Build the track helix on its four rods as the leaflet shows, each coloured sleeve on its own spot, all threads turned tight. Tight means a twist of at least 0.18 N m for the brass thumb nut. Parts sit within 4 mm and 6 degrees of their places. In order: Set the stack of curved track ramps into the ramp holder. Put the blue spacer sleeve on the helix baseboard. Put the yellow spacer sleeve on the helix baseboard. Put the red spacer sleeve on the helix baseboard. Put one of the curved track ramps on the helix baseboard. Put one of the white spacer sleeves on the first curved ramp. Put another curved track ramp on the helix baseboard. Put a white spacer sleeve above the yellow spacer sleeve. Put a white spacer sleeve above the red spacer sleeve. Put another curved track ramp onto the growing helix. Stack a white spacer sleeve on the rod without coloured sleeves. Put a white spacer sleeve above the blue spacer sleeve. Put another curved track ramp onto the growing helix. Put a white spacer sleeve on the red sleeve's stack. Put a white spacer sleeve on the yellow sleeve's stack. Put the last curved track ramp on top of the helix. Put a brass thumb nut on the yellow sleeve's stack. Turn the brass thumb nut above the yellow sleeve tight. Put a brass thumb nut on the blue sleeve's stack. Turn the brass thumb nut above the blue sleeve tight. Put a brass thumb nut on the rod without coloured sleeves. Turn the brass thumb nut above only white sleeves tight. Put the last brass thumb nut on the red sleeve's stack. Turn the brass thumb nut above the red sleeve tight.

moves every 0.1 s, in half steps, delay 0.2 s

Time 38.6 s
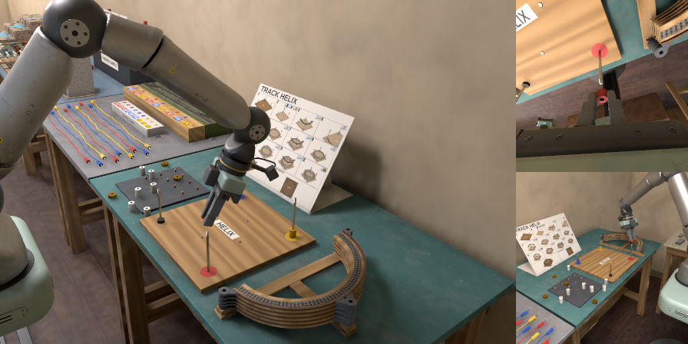C527 R480639459460591489528500404016e433534441

R500522500
R501526501
R500542500
R500558500
R500572500
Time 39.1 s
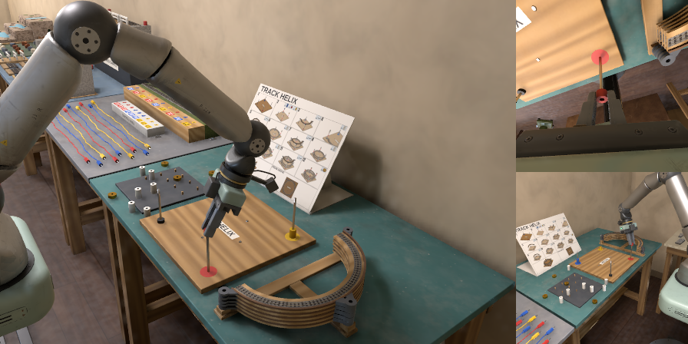C527 R480647459460591488528500404016e437538442

R500572500
R500568500
R500560500
R500544500
R500526500
